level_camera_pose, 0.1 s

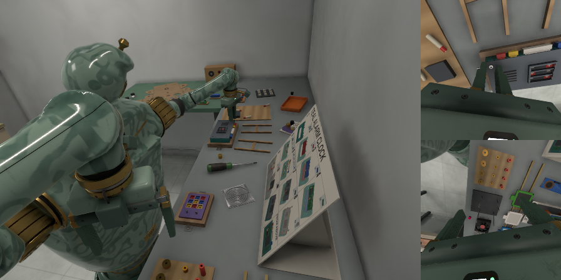R -166 322 253, -1 100 1, 98 1 21, 110. L 46 539 1095, 0 100 1, -62 1 -78, 18. Base. Camera 1404, -6 51 86, 99 12 0
R459581313499600501598501521110 L512635524500600501438501422018 B500500500

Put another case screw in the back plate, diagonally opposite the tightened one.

L512632524500600501440501420018
